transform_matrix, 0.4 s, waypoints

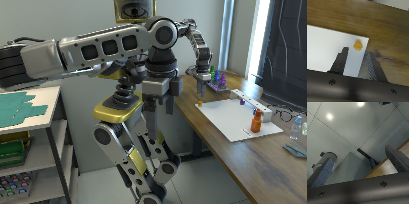R 282 -370 287, 0 0 -100, 0 100 0, 110. L 252 276 85, 0 0 -100, -60 80 0, 40. Base. Camera 451 -810 569, -36 82 -44, 92 38 -3
right matrix: -1.000 0.000 0.000 0.282 0.000 1.000 0.000 -0.370 0.000 0.000 -1.000 0.287; gripper: 0.110
left matrix: -0.801 -0.598 0.002 0.252 -0.598 0.801 0.000 0.276 -0.001 -0.001 -1.000 0.085; gripper: 0.040
base: 0.000 0.000 0.000

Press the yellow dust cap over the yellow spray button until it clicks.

left matrix: -0.806 -0.592 0.000 0.252 -0.592 0.806 0.000 0.277 0.000 0.000 -1.000 0.045
